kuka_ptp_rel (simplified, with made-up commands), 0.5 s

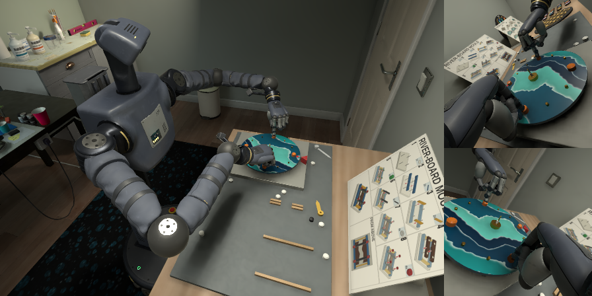R joints 78 29 -87 114 39 -48 55, 505 76 78, 17 29 -94, 66 67 33, 0, tips 21 44 80, 17 49 125, 6 44 75, -10 40 66, -23 39 60. L joints 34 69 -31 102 115 -58 -47, 508 280 78, 11 -30 -95, -47 82 -32, 0, tips 21 -44 81, 17 -48 124, 6 -43 75, -10 -40 67, -22 -39 59. Torso joints 641. Base. Camera 609 -623 742, -28 72 -64, 95 32 -5

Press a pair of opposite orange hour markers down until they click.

R: PTP_REL {A1 2.83, A2 0.59, A3 1.37, A4 2.59, A5 2.69, A6 -2.44, A7 0.46}
R: SET_index({index_x -0.2, index_y 3.1, index_z 0.3})
L: PTP_REL {A1 2.91, A2 2.30, A3 -0.46, A4 2.72, A5 1.04, A6 -0.44, A7 3.08}
L: SET_index({index_x -1.0, index_y -1.4, index_z -0.1})
SET_torso({t1 1.0})
